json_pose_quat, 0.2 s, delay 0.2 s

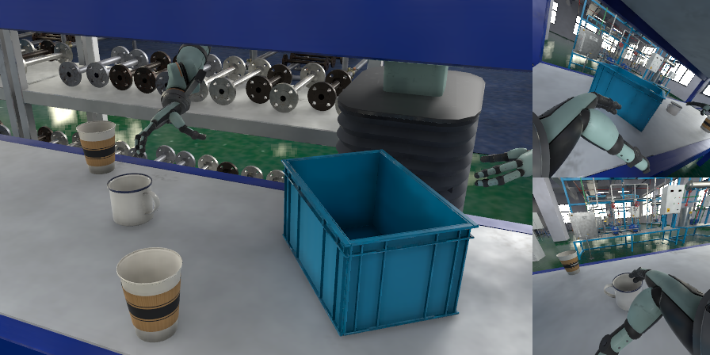R 420 -422 781, 41 64 -65, 84 -55 -1, 81, tips 12 -31 89, 18 110 90, 3 111 91. L 290 179 782, -5 -94 -33, -100 5 0, 81, tips 13 10 103, 18 -89 104, 3 -89 105. Camera 1311 151 1187, -84 -35 -41, -38 92 0
{"right": {"position": [0.420, -0.422, 0.781], "rotation": [0.203, -0.802, -0.429, -0.363], "gripper": 0.081, "thumb": [0.012, -0.031, 0.089], "index": [0.018, 0.110, 0.090], "middle": [0.003, 0.111, 0.091]}, "left": {"position": [0.290, 0.179, 0.782], "rotation": [0.419, 0.562, -0.593, 0.396], "gripper": 0.081, "thumb": [0.013, 0.010, 0.103], "index": [0.018, -0.089, 0.104], "middle": [0.003, -0.089, 0.105]}}

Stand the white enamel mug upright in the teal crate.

{"right": {"position": [0.459, -0.467, 0.790], "rotation": [0.122, -0.876, -0.386, -0.262]}, "left": {"position": [0.289, 0.179, 0.782]}}
